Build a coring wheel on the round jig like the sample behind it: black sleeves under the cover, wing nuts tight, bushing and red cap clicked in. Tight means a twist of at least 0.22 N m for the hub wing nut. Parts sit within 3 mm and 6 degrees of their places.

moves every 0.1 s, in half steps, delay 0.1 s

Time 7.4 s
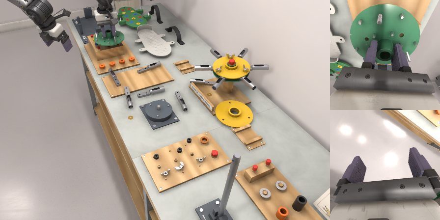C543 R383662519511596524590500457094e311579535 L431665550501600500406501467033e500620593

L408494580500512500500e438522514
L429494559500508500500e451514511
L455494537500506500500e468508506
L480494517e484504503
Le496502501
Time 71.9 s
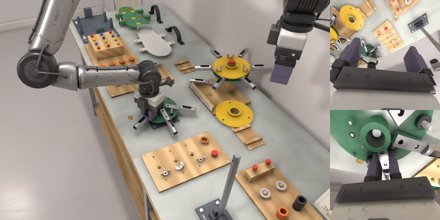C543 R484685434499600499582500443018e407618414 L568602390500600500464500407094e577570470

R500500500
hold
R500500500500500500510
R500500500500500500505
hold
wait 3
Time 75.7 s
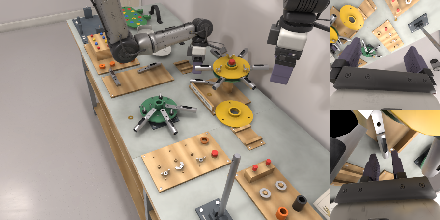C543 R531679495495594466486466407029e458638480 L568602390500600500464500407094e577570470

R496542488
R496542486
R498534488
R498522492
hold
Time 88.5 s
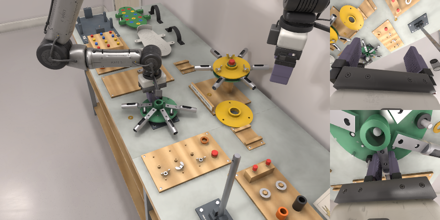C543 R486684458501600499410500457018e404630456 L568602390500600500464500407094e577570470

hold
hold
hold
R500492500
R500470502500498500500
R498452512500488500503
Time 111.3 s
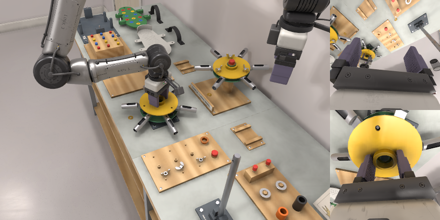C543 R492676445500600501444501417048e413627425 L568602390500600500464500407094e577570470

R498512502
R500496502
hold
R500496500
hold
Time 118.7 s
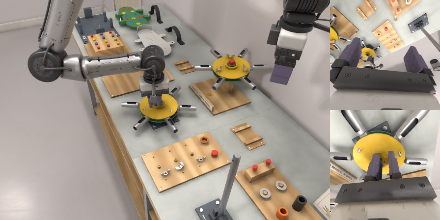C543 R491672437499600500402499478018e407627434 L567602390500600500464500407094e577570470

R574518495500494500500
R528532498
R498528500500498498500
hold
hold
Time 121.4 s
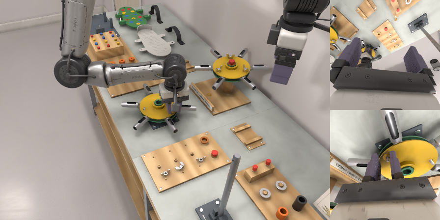C543 R505679437500600503402500479023e424635436 L568602390500600500464500407094e577570470

R537488549536552499500
R541492551538554497500e527514568
R541494549538556493500e519510570
R541496547536556487500
R543498547534556483500
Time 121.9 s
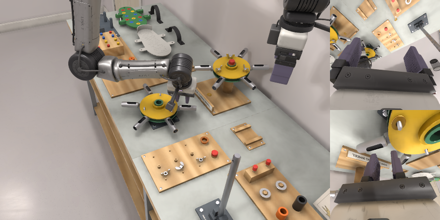C543 R516675450512593534405502530027e431639453 L568602390500600500464500407094e577570470

R543498547534556483500
R545498545532556479500
R545498543530556476500
R545500543526554474500
R545502539524552474500
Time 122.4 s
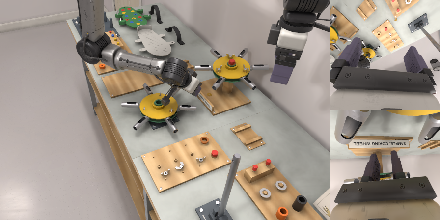C543 R527675462549575544432501573027e432638477 L568602390500600500464500407094e577570470

R543506535518544478500
R538514527512528484500
R534518521506514492500
R528520514e516502500
R520514510e506506488
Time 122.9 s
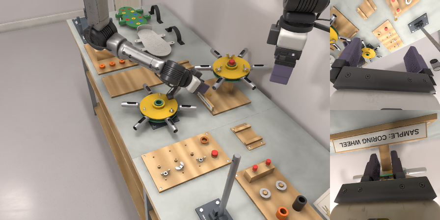C543 R537678469570562536455499589027e436633494 L568602390500600500464500407094e577570470

hold
R500502500
hold
hold
R510508504
R518516508
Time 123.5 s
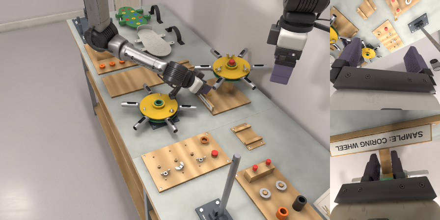C543 R539679470570562536454500589027e437634492 L568602390500600500464500407094e577570470

R526520512500500498500e512508484
R526522514e508510472
R522524512e510508476
R520520510e516504490
R514516506e512502498
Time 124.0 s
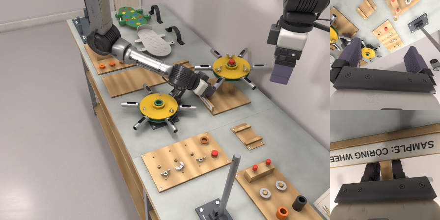C543 R545684473570561536454500589027e440636488 L567602390500600500464500407094e577570470

R506510502e506502498
hold
hold
hold
R496500500
R496498500
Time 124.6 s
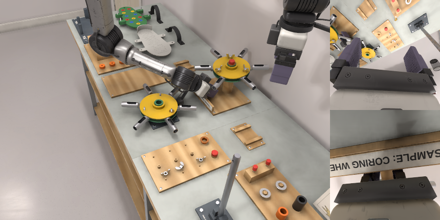C543 R547686473570561536454500589027e442636487 L568602390500600500464500407094e577570470

R496500500
R498502500
R500504500500500500489
hold
hold
hold
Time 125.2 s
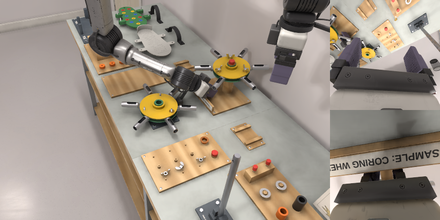C543 R546686473570561536454500589027e441636487 L568602390500600500464500407094e577570470

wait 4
R500500500
hold
hold
hold
R500500500500500500506
hold
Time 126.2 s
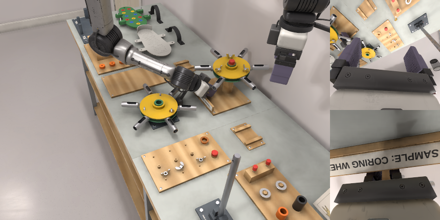C543 R546686474570561536454500589018e441636488 L568602390500600500464500407094e577570470

hold
hold
R502500500500500498500
R504498500502500496500
R504496502502500494500
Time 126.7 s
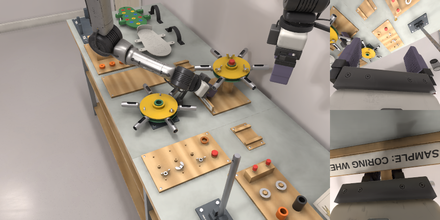C543 R546686474571561536454500589024e441636488 L568602390500600500464500407094e577570470

R504498502
R502502502
R502504500
hold
R500502500
hold
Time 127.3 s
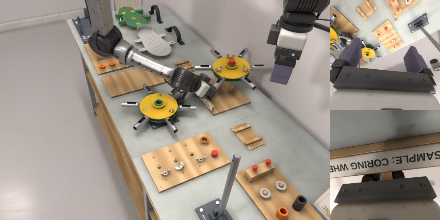C543 R547686474572559537454500589024e441636487 L568602390500600500464500407094e577570470

hold
R500502500500500500493
hold
hold
hold
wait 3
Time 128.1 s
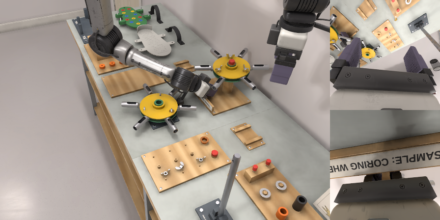C543 R547686474572559537454500589018e441636487 L568602390500600500464500407094e577570470

R498498500
R496494498
R494490496
R492488494
R490488494
R488490496
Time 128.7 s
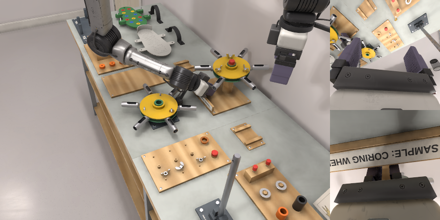C543 R545684473572559537454500589018e440636487 L568602390500600500464500407094e577570470

R492494498
hold
hold
R494492496
R486484492
R480476490
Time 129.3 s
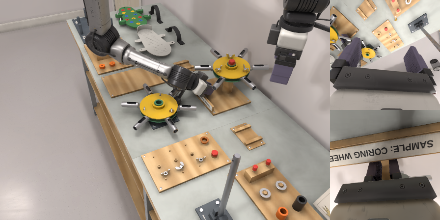C543 R544683472572559537454500589018e438636487 L568602390500600500464500407094e577570470

R476472488
R472468484
R464466483
R458464481
R450466481
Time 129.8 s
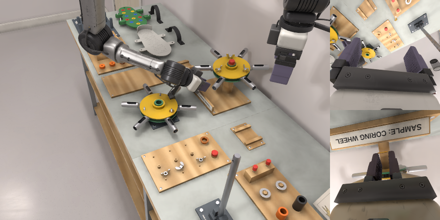C543 R537675469572559537454500589018e431634488 L568602390500600500464500407094e577570470

R438478485
R426490489
R418496491
R416498491
R414500489
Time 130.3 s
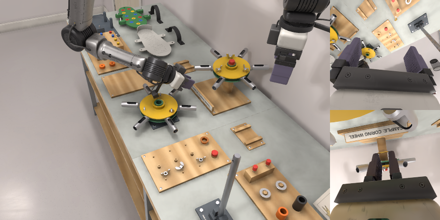C543 R520670465572559537454500589018e416630487 L568602390500600500464500407094e577570470

R416502491
R424504491
R438508491
R458514491
R476516492
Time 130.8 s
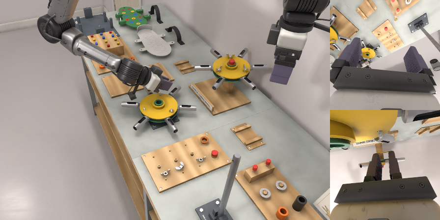C543 R499670463572559537454500589018e398621485 L568602390500600500464500407094e577570470

R490512496
hold
hold
hold
R500502500
R502506498
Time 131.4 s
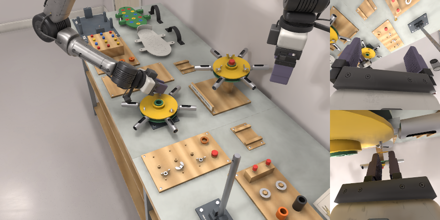C543 R496673462572559537454500589018e396620484 L568602390500600500464500407094e577570470

R502508498
R502510498
R500510500
R500510500
R500510500
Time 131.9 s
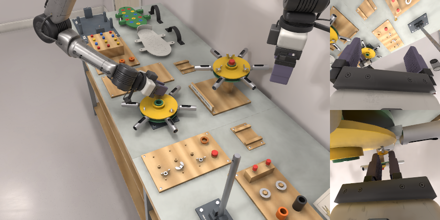C543 R496675461572559537455500589018e396621484 L568602390500600500464500407094e577570470

R500512500
R500510500
hold
hold
R500500502500500500506
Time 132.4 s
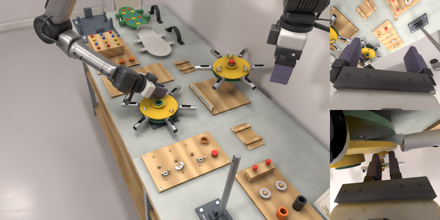C543 R496677461572559537454500589018e397621483 L568602390500600500464500407094e577570470

hold
hold
R500500500
R500496498
R502476496500496502500
R506458490498488504504
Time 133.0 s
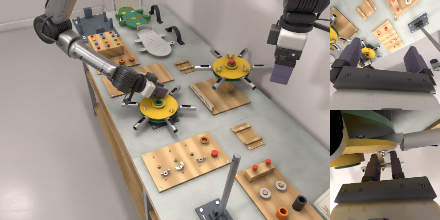C543 R496676461572559537454500589024e397621483 L568602390500600500464500407094e577570470

R518466470492466508500
R527484450486446514500
R535494433482436516500
R535498431480434514500
R531500433476434510500
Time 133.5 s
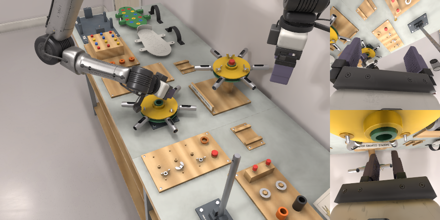C543 R502670451547570554423502564028e403629461 L568602390500600500464500407094e577570470

R531502431474434506500
R533502429476434504500
R535502429476434504500
R533502429474436504500
R533502429474436504500
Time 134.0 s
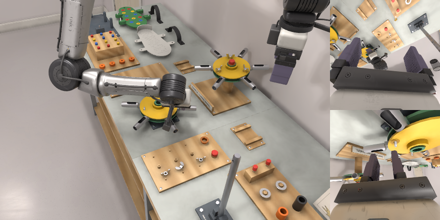C543 R509671435513583555401506515028e424632428 L568602390500600500464500407094e577570470

R535502427476436500500
R537500427476434496500
R539500427478434492500
R539502427480434488500
R541502427482436484500
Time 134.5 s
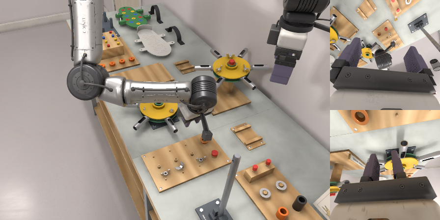C543 R520671414486594532413504451028e443626409 L568602390500600500464500407094e577570470

R541500427482436482500
R543500427484434480500
R543500427484434478500
R543500427484434478500
R545502429486434478500
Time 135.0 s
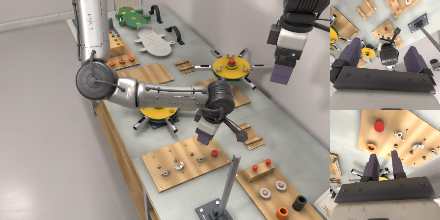C543 R531672395491599509456504410028e453618398 L568602390500600500464500407094e577570470

R545508431488434478500
R545512435492434478500
R541522439496434476500
R539528443500438476500
R527532462502456484500
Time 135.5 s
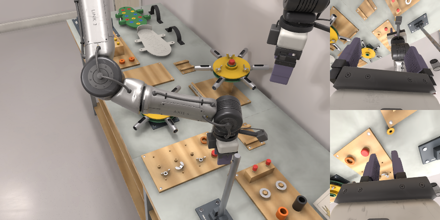C543 R542675377509600501514500401028e459612392 L568602390500600500464500407094e577570470

R516530482502476492500
R506520496500492496500
hold
hold
R500500500500500500500
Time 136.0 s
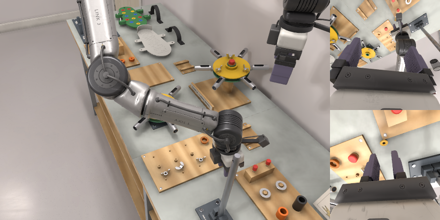C543 R545680373515599503530499404028e463611392 L568602390500600500464500407094e577570470

hold
R500502502
R502514502502498504500
R504528500504496506500
R506538502506496506500
R504542502504496506500
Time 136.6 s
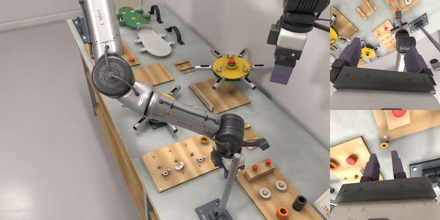C543 R546684373512599506531502405028e465612394 L568602390500600500464500407094e577570470

R504540504
R504530502
R502516500
hold
hold
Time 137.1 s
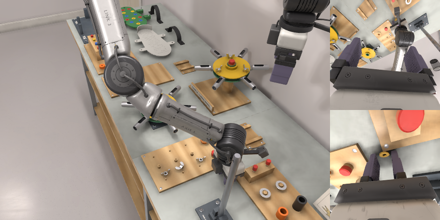C543 R546692374510599507533504406028e472613397 L568602390500600500464500407094e577570470

R500500500500500500472
hold
hold
hold
hold
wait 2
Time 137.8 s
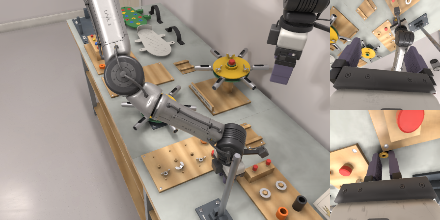C543 R547692374510599507533503406018e472613397 L568602390500600500464500407094e577570470

hold
R484470512498500504500
R466442531496498506500
R437436553494498512500
R417448575494496516500
R403466592494496518500
